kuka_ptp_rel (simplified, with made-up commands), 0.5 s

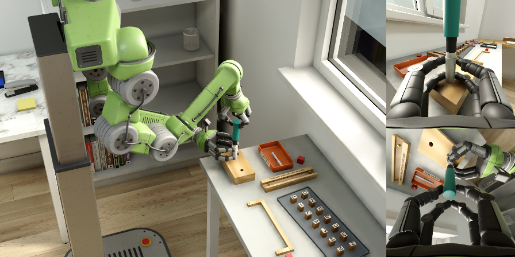R joints -15 -24 67 85 134 139 17, 472 -61 197, 27 21 -94, -61 79 0, 17, tips 18 -18 145, 18 15 145, -18 5 146, -18 -5 146. L joints -15 -14 3 83 124 -50 -14, 456 -68 67, 58 -82 0, -82 -58 0, 12, tips 18 14 145, 18 -14 146, -18 -14 146, -18 14 146. Torso joints 727. Base. Camera -183 -1490 1382, 25 75 -61, 95 -33 -1

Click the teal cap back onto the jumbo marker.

R: PTP_REL {A1 0.06, A2 0.46, A3 -5.48, A4 1.87, A5 3.90, A6 -5.71, A7 3.50}
R: GRIP(2.5)
L: GRIP(0.4)
